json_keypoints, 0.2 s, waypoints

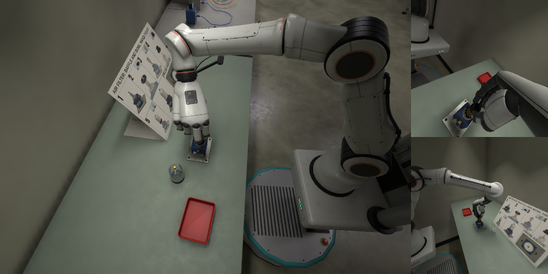R 578 -88 132, -1 1 -100, -23 97 1, 18, tips 21 46 176, 34 84 178, 9 86 179, -14 61 80, -31 59 72. Base. Camera 543 301 722, 2 -53 -85, -100 -5 1
{"arm": {"points": [578.6, -88.5, 251.7, 582.1, -106.2, 131.5, 573.4, -69.1, 131.9], "thumb": [21.3, 46.1, 176.4], "index": [33.9, 84.5, 178.0], "middle": [8.7, 86.5, 178.5], "ring": [-14.3, 61.4, 79.6], "little": [-31.0, 59.1, 72.3]}, "base": [0.0, 0.0, 0.000]}

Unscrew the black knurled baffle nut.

{"arm": {"points": [578.7, -88.7, 251.7, 581.8, -107.2, 131.5, 573.7, -68.3, 131.9], "thumb": [21.3, 44.5, 176.5], "index": [33.9, 85.4, 178.1], "middle": [8.7, 87.9, 178.5], "ring": [-14.7, 61.1, 79.6], "little": [-30.1, 58.7, 72.9]}, "base": [-0.1, 0.0, 0.000]}
